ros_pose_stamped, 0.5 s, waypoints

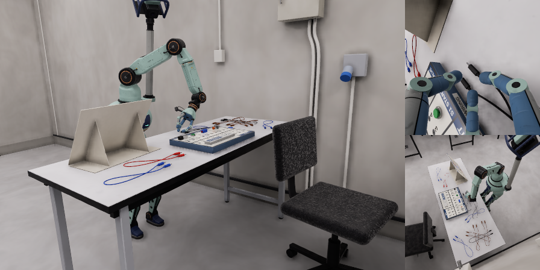R 392 21 804, 1 -74 -67, -1 67 -74, 29, tips 0 -26 147, 18 10 147, -18 10 147. Base. Camera 1603 -1239 1174, -62 75 -23, 78 63 -3
pose: {position: {x: 0.3920, y: 0.0207, z: 0.8040}, orientation: {x: -0.006, y: 0.914, z: -0.407, w: 0.001}}
gripper: {position: 0.0288}
thumb: {thumb_x: 0.0000, thumb_y: -0.0260, thumb_z: 0.1469}
index: {index_x: 0.0179, index_y: 0.0102, index_z: 0.1472}
middle: {middle_x: -0.0179, middle_y: 0.0104, middle_z: 0.1472}
base: {forward: 0.0000, left: 0.0000, turn_left: 0.000}

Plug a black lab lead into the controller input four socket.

pose: {position: {x: 0.3977, y: 0.0038, z: 0.7871}, orientation: {x: -0.006, y: 0.914, z: -0.406, w: 0.001}}
gripper: {position: 0.0182}
thumb: {thumb_x: 0.0000, thumb_y: -0.0177, thumb_z: 0.1467}
index: {index_x: 0.0157, index_y: 0.0087, index_z: 0.1469}
middle: {middle_x: -0.0147, middle_y: 0.0088, middle_z: 0.1459}
base: {forward: 0.0001, left: 0.0000, turn_left: 0.000}
